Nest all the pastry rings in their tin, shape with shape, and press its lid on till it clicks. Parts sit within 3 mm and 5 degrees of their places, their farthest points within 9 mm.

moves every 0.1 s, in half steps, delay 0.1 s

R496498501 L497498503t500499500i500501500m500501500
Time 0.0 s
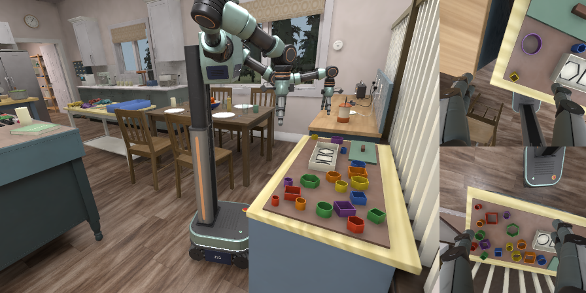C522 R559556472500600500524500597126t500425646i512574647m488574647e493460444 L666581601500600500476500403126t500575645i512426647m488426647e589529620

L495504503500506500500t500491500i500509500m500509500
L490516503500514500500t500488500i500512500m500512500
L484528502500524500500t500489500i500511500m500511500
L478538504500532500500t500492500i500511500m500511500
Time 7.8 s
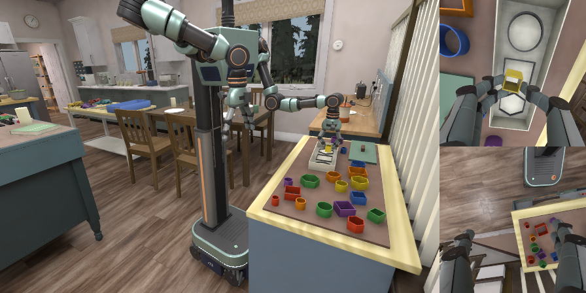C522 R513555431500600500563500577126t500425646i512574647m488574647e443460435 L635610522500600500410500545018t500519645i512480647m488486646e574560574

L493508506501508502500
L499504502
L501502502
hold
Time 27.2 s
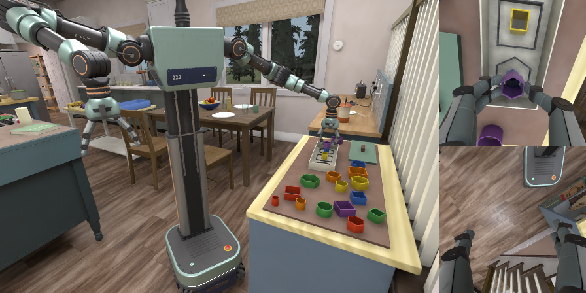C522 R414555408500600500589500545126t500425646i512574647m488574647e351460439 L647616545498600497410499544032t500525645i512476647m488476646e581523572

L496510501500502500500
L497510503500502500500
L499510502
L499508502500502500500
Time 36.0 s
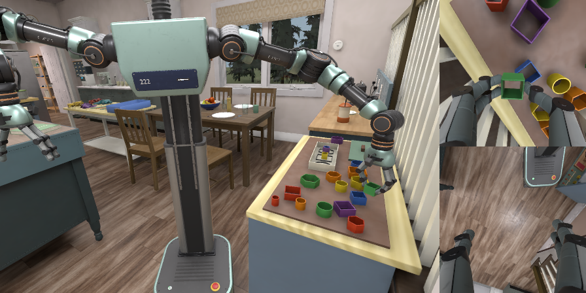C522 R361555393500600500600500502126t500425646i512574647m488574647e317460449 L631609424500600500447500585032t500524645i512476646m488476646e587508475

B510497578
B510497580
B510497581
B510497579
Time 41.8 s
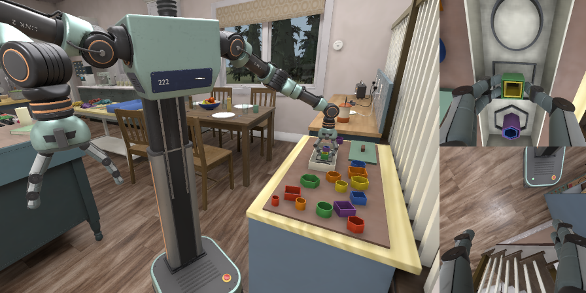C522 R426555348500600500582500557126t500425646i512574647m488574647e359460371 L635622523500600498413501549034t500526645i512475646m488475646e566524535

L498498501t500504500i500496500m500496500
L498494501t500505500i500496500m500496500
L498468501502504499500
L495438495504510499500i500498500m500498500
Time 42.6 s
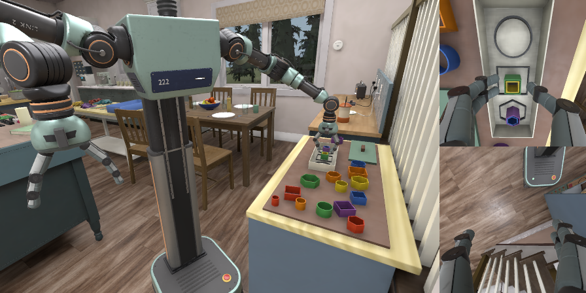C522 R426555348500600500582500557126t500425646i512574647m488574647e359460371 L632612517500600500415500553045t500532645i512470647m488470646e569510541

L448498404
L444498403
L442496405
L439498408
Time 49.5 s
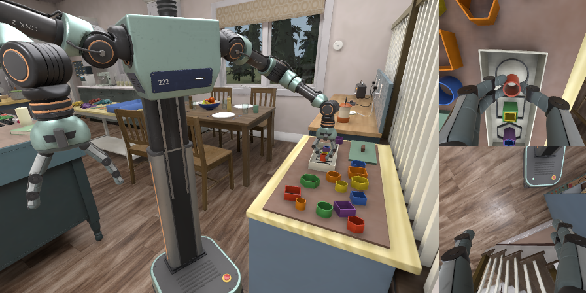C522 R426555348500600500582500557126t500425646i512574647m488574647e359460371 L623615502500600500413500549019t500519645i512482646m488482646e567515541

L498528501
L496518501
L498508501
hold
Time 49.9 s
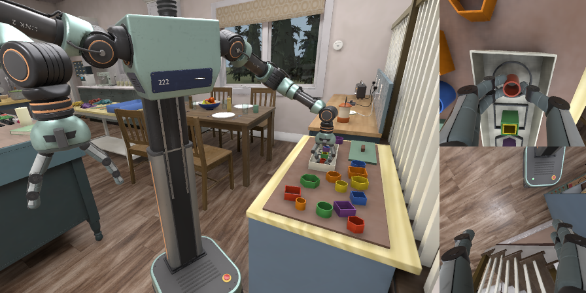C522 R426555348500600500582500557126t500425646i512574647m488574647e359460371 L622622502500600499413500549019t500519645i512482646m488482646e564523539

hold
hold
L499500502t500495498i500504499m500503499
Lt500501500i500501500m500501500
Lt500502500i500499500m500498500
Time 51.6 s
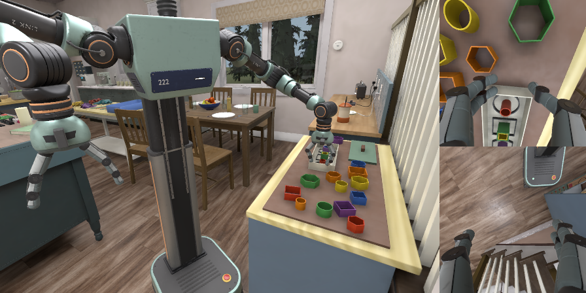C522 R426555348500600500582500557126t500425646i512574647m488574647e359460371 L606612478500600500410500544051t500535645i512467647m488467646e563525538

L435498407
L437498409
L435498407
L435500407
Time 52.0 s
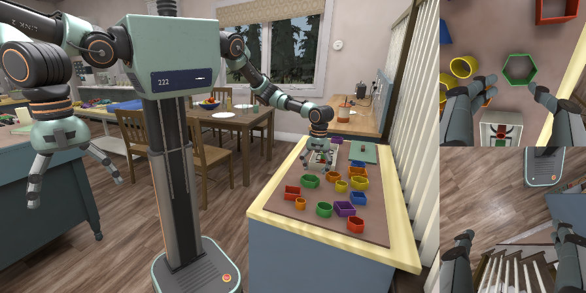C522 R426555348500600500582500557126t500425646i512574647m488574647e359460371 L593612458500600500410500544051t500535645i512467647m488467646e552545526

L435500409
L435498409
L435498409
L438498411
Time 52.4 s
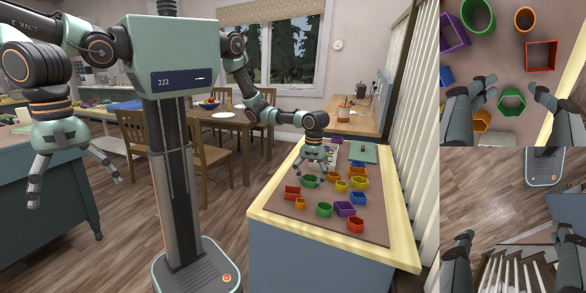C522 R426555348500600500582500557126t500425646i512574647m488574647e359460371 L582612441500600500410500544051t500535645i512467647m488467646e542556511

L438500411
L447510423
L461520446
L478518471
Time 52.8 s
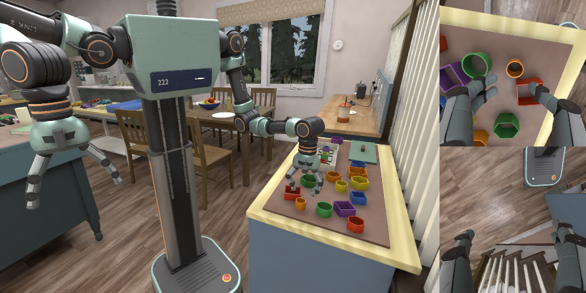C522 R425556347500600500582500557126t500425646i512574647m488574647e359460371 L569614423500600500410500544051t500535645i512467647m488467646e525564488

L494510491
hold
L501500504
hold
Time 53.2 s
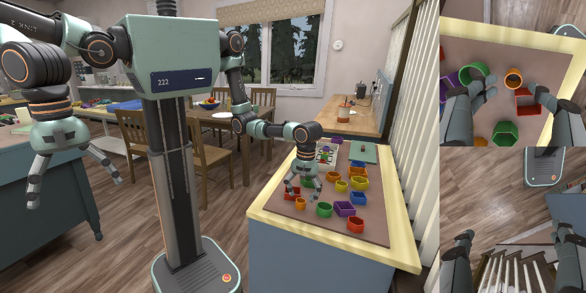C522 R426555348500600500582500557126t500425646i512574647m488574647e359460371 L569615421500600500410500544051t500535645i512467647m488467646e524564487

hold
hold
hold
hold
L503500503
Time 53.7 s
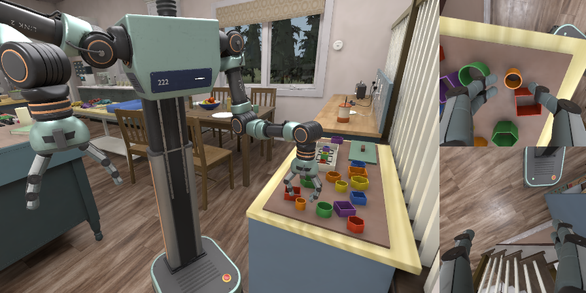C522 R425556347500600500582500557126t500425646i512574647m488574647e359460371 L568615421500600500410500544051t500535645i512467647m488467646e524564487

hold
hold
hold
L499518504t500492500i500509500m500508500
L499536504t500488500i500512500m500511500
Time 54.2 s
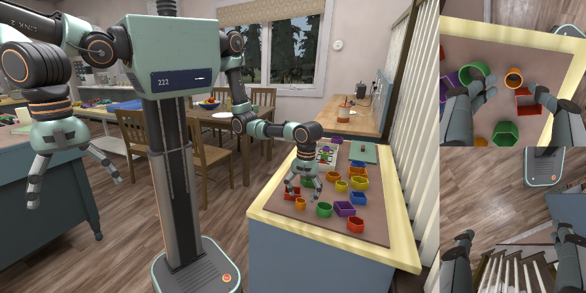C522 R425555347500600500582500557126t500425646i512574647m488574647e359460371 L569615421500600500410500544051t500535645i512467647m488467646e524564487

L499540504t500489500m500511500
L499530502t500497499i500503499m500503500
L499516502t500499500i500501500m500502500
L499506502t500497500i500503500
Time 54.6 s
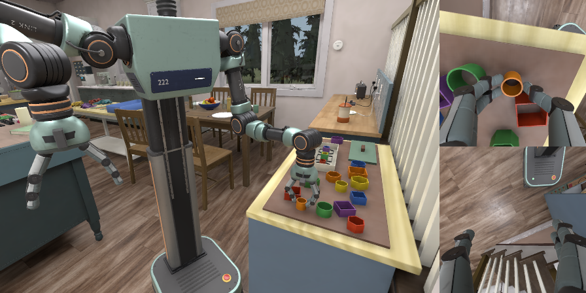C522 R425555348500600500582500557126t500425646i512574647m488574647e359460371 L569622422500600500410500544031t500525645i512477647m488477646e523564487

L501500502t500492498i500506499m500505499
L501496502t500489497i500509498m500508498
L501484502t500489497m500508498
L501466504i500509497m500508498
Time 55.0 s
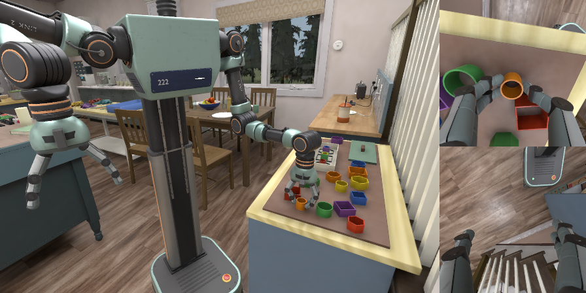C522 R425555347500600500582500557126t500425646i512574647m488574647e359460371 L569623422500600500410500544028t500523645i512478647m488477646e523564487

L504442507498494501500m500508498
L507430513501490502500t500490497
L521444532501492502500
L534470551
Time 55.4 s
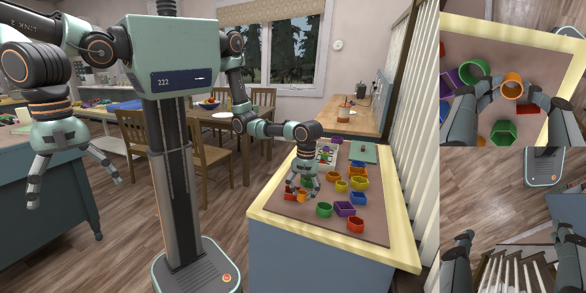C522 R425556347500600500582500557126t500425646i512574647m488574647e359460371 L569613423500600500409500541028t500523645i512478646m488478646e525564489

L548490574
L559496584
L563500593
L563500593
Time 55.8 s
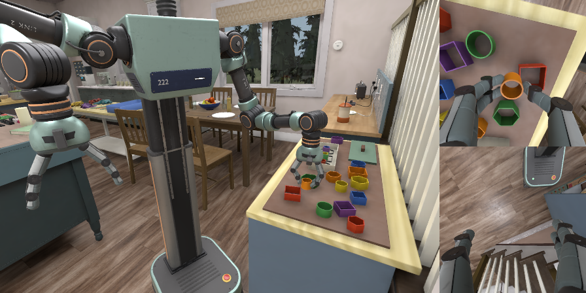C522 R426556347500600500582500557126t500425646i512574647m488574647e359460371 L578609436500600500408500540028t500523645i512478646m488478646e537560503

L561500594
L558498590
L561498592
L560498590
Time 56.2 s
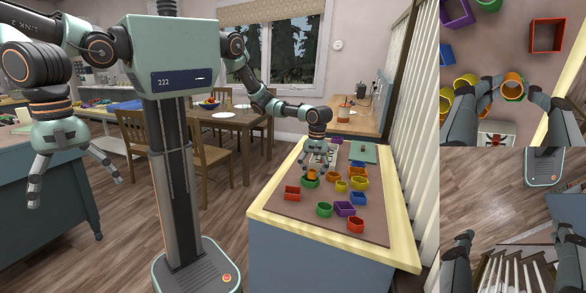C522 R426555348500600500582500557126t500425646i512574647m488574647e359460371 L591609455499600500408499540028t500523645i512478646m488478646e551547524

L561498594
L561498592
L561498592
L561498592
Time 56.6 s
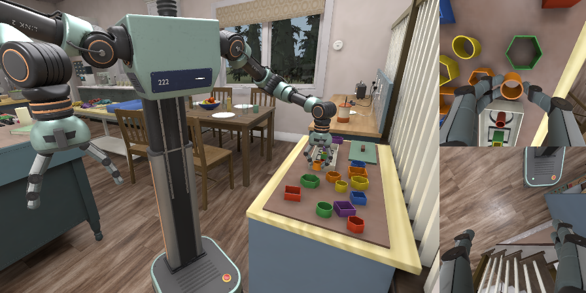C522 R426555348500600500582500557126t500425646i512574647m488574647e359460371 L605609476499600500408499540028t500523645i512478646m488478646e564522539

L561498592
L558500590
L552506580
L542512568
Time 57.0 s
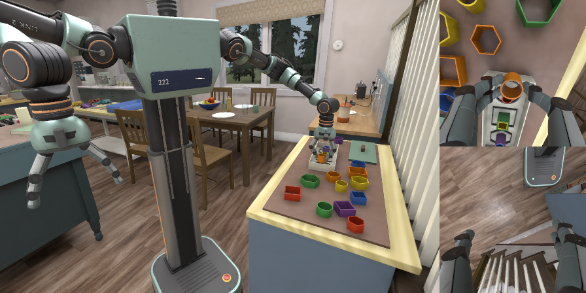C522 R426555348500600500582500557126t500425646i512574647m488574647e359460371 L618610494499600500408499540028t500523645i512478646m488478646e570508541

L526512545
L515510525
L504506509
L499504502
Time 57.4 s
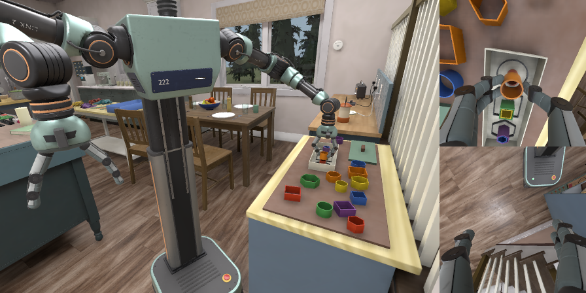C522 R426555348500600500582500557126t500425646i512574647m488574647e359460371 L623613502499600500408499540028t500523645i512478646m488478646e569511541

L496502501501500498500
hold
hold
hold
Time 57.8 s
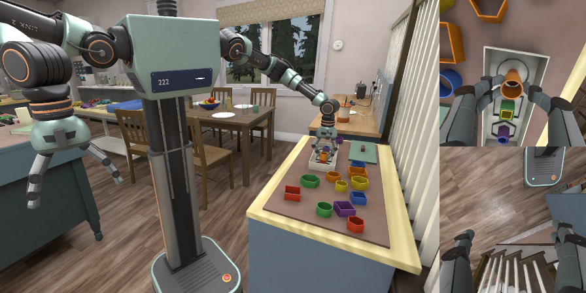C522 R426555348500600500582500557126t500425646i512574647m488574647e359460371 L623613502500600500408500540028t500523645i512478646m488478646e568512541

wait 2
L498496501
L496496501
hold
L498498501
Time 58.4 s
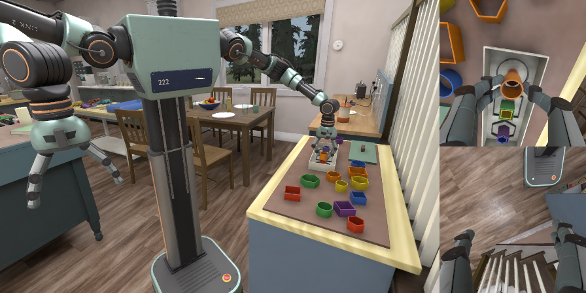C522 R426555348500600500582500557126t500425646i512574647m488574647e359460371 L623613502500600500408500540028t500523645i512478646m488478646e569511541

hold
L498498501
L494500502
L494502502
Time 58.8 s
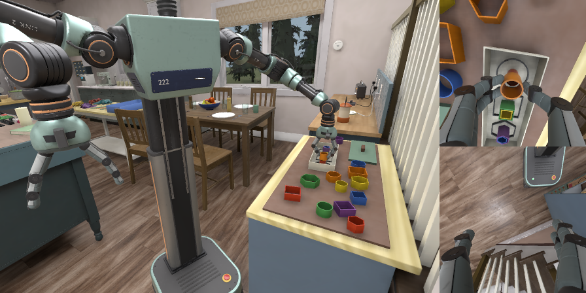C522 R426555348500600500582500557126t500425646i512574647m488574647e359460371 L623613502500600500408500540028t500523645i512478646m488478646e569511541

L495506503
L497508503
L498510501
L498510501
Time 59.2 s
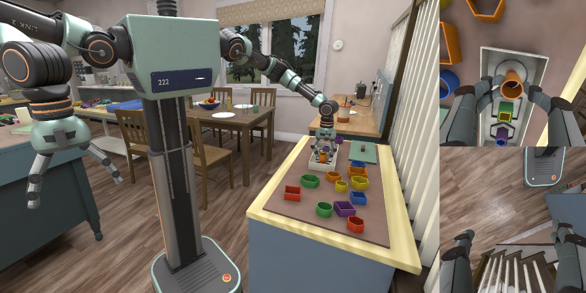C522 R426555348500600500582500557126t500425646i512574647m488574647e359460371 L622615502500600500408500540028t500523645i512478646m488478646e567514541

L499498502
hold
hold
hold
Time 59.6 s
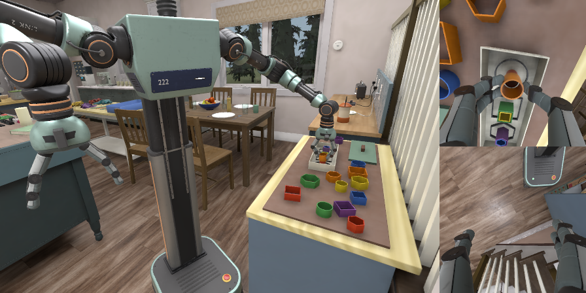C522 R426555348500600500582500557126t500425646i512574647m488574647e359460371 L622615502500600500408500540028t500523645i512478646m488478646e568513541

hold
hold
L496484501
L498476501
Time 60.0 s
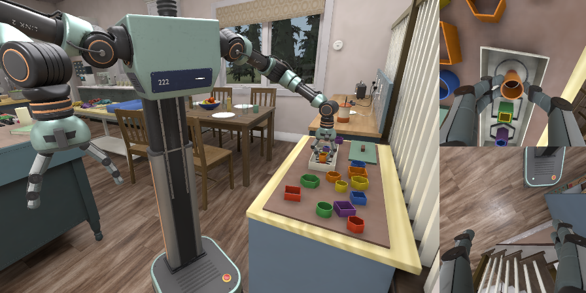C522 R426555348500600500582500557126t500425646i512574647m488574647e359460371 L622614502500600500408500540028t500523645i512478646m488478646e568512541

hold
hold
L498500501
L499502502
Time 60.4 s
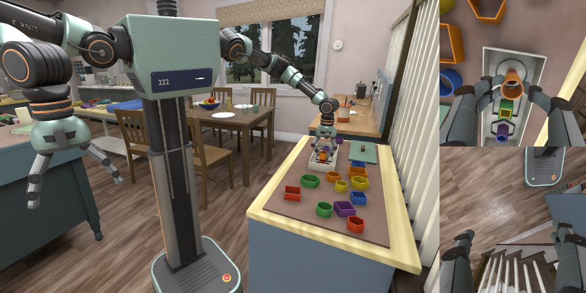C522 R426555348500600500582500557126t500425646i512574647m488574647e359460371 L622612502500600500408500540028t500523645i512478646m488478646e570509541

hold
hold
hold
L499498502501500502500
L501500502498500507500t500489496i500507499
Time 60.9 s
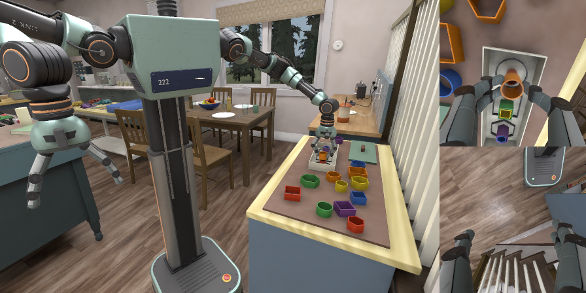C522 R426555348500600500582500557126t500425646i512574647m488574647e359460371 L622613502500600500408500540028t500523645i512478646m488478646e569510541

L501502502498500509500
L500504500
L498504501
L498506501500500500500i500509498
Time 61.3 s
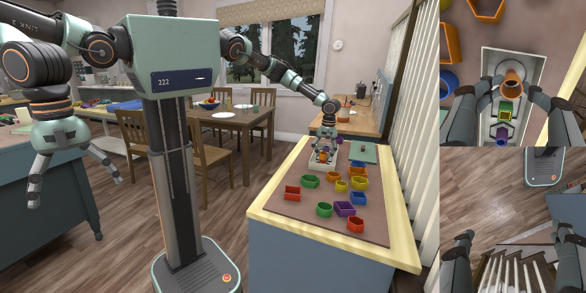C522 R426555348500600500582500557126t500425646i512574647m488574647e359460371 L622613502495600499408496540028t500522645i512478647m488477646e568514540

L498508501
L498510501
L501510502
L499512502
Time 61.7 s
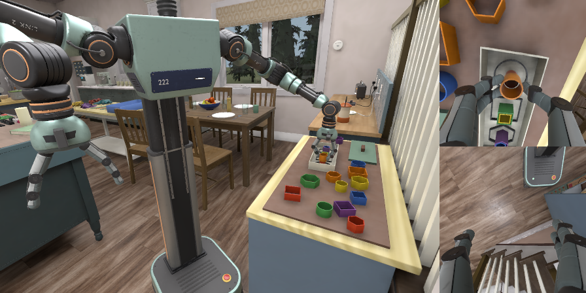C522 R426555348500600500582500557126t500425646i512574647m488574647e359460371 L622616502495600499408496540028t500522645i512478647m488477646e567518539

L498510501
L498510501
L498510501
L500510500
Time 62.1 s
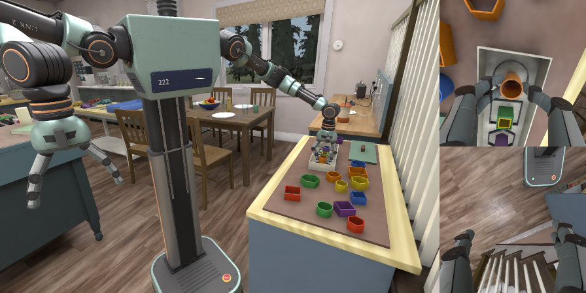C522 R426555348500600500582500557126t500425646i512574647m488574647e359460371 L623618502495600499408496540028t500522645i512478647m488477646e565522538

L498510501
L498510501
L498510501
L498510501
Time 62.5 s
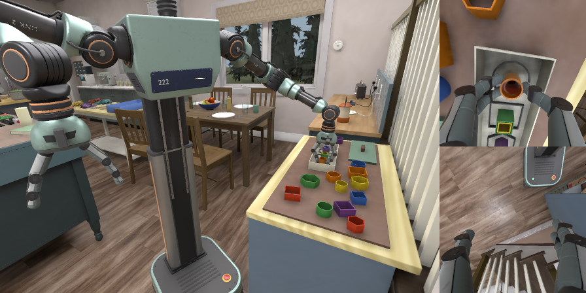C522 R426555348500600500582500557126t500425646i512574647m488574647e359460371 L623621502495600499408496540028t500522645i512478647m488477646e564525537

L499508502
hold
hold
L498498501
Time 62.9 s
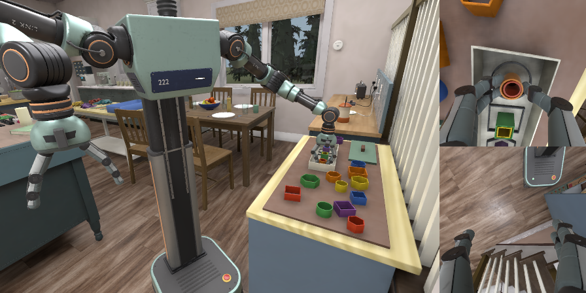C522 R426555348500600500582500557126t500425646i512574647m488574647e359460371 L623622502495600499408496540028t500522645i512478647m488477646e564526536

hold
Lt500494498i500506498m500505499
L498500501t500499500i500501500m500501500
Lt500501500i500499500m500499500
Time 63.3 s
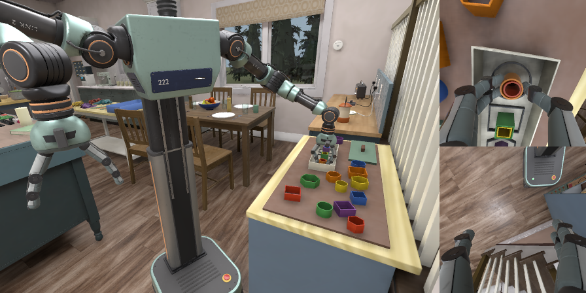C522 R426555348500600500582500557126t500425646i512574647m488574647e359460371 L623622502495600499408496540028t500522645i512478647m488477647e564526536

Lt500502500i500497500m500497500
L500498500t500503500i500496500m500496500
Lt500506500i500493500m500493500
L500482500499496498500t500513500i500487500m500488500
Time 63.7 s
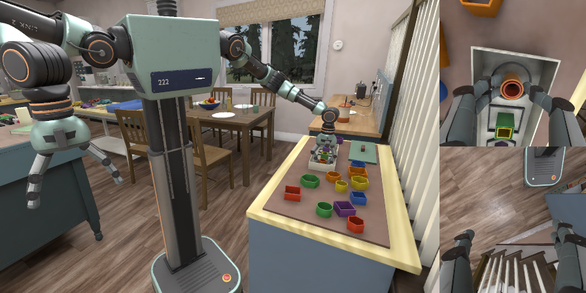C522 R426555348500600500582500557126t500425646i512574647m488574647e359460371 L623623502495600499408496540033t500525645i512475647m488475647e564526536

L499450496500490494500
L497434482502486491500
L495450456502490493500
L496474429
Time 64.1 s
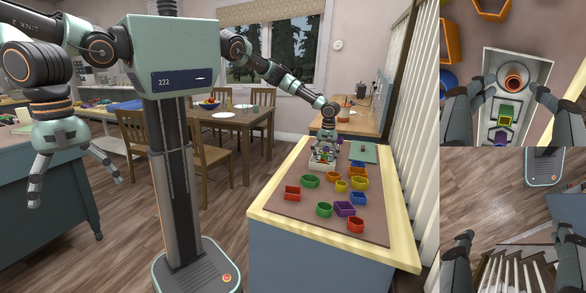C522 R426555348500600500582500557126t500425646i512574647m488574647e359460371 L623613499500600500406500533057t500537645i512463647m488464647e568515540

L500492405500498500500t500501500
L501498392
L502500388500498500500
L500498386
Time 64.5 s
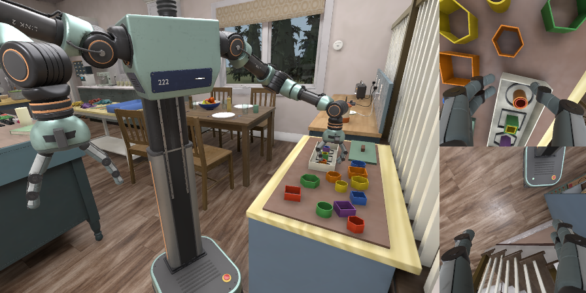C522 R426555348500600500582500557126t500425646i512574647m488574647e359460371 L623612482500600501405500532058t500538645i512463647m488463647e565529531

L499498385500498500500
L500498388
L500498388499498498500
L500498386
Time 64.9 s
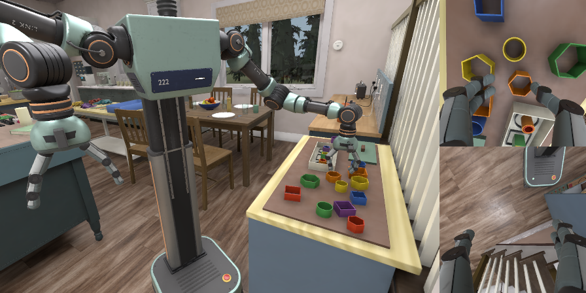C522 R426555348500600500582500557126t500425646i512574647m488574647e359460371 L624612456500600501405499531059t500538645i512463647m488463647e563544503

L501498390500498500500
L499502393
L499512416
L499520438499498498500
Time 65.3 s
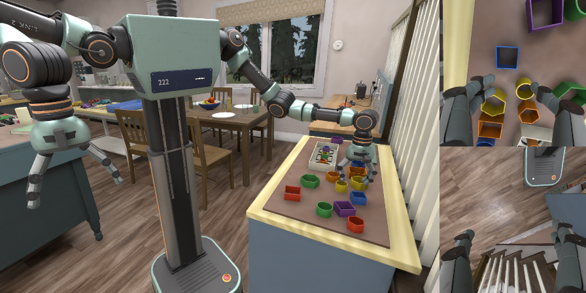C522 R426555348500600500582500557126t500425646i512574647m488574647e359460371 L624612436499600501404499529059t500538645i512463647m488463647e563544485

L501514471
L500506494
hold
hold
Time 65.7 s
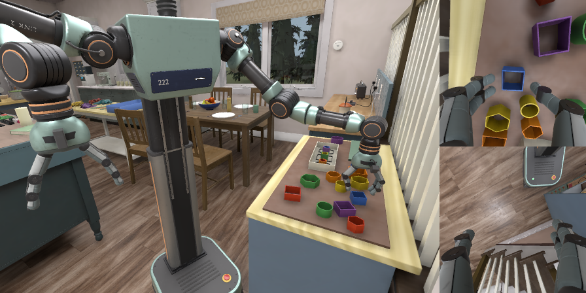C522 R426555347500600500583500557126t500425646i512574647m488574647e359460371 L624615427500600501404500529059t500538645i512463647m488463647e562543475

hold
hold
hold
hold
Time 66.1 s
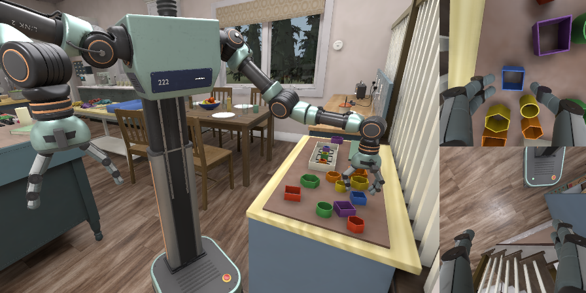C522 R426555348500600500582500557126t500425646i512574647m488574647e359460371 L624615427500600501404500529059t500538645i512463647m488463647e562543475

hold
L501498504
hold
hold
hold
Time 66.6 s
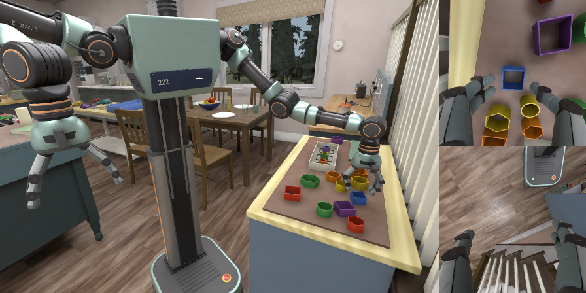C522 R426555348500600500582500557126t500425646i512574647m488574647e359460371 L625615427500600501404500529059t500538645i512463647m488463647e563542475

L499518502t500493500i500507500m500507500
L497536503498502501500t500488500i500512500m500512500
L497540503t500495500i500504500m500504500
L499530502t500496499i500504499m500504499
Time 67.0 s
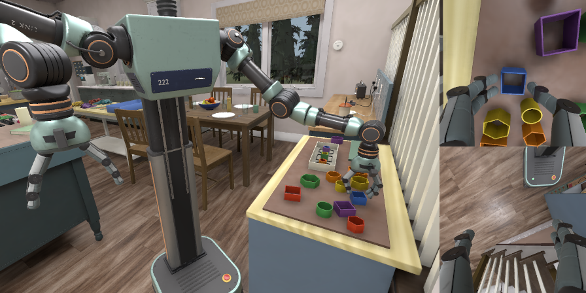C522 R426555348500600500582500557126t500425646i512574647m488574647e359460371 L624621428500600500404500529043t500530645i512470647m488471647e563542473

L501514502t500492498i500506498m500506498
L498504501t500488497i500510498m500510498
hold
L499496502
